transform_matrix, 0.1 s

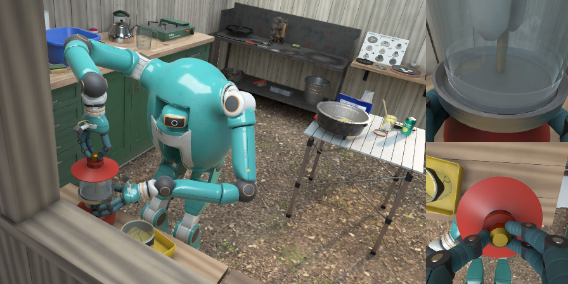R 523 -20 271, 0 -1 -100, 11 -99 1, 17, tips 0 -15 145, 12 18 147, -12 19 147. L 522 -19 83, 62 -74 -26, -77 -64 -1, 76, tips 0 47 146, 12 -42 147, -12 -51 147. Base. Camera 1249 728 912, -79 -38 -48, -49 86 13
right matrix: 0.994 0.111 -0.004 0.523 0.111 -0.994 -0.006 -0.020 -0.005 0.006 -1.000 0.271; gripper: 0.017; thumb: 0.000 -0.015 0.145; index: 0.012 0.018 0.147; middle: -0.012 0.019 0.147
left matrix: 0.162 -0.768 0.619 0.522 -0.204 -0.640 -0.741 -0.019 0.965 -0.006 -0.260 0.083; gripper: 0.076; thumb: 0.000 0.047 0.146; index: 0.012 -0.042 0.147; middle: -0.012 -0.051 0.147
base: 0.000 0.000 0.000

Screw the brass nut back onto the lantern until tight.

right matrix: 0.983 -0.184 -0.006 0.526 -0.184 -0.983 -0.005 -0.020 -0.005 0.006 -1.000 0.272; gripper: 0.003; thumb: 0.000 -0.009 0.143; index: 0.012 0.013 0.146; middle: -0.012 0.014 0.146
left matrix: 0.166 -0.768 0.619 0.522 -0.201 -0.641 -0.741 -0.019 0.965 -0.002 -0.261 0.082; gripper: 0.062; thumb: 0.000 0.021 0.142; index: 0.012 -0.021 0.144; middle: -0.012 -0.033 0.147
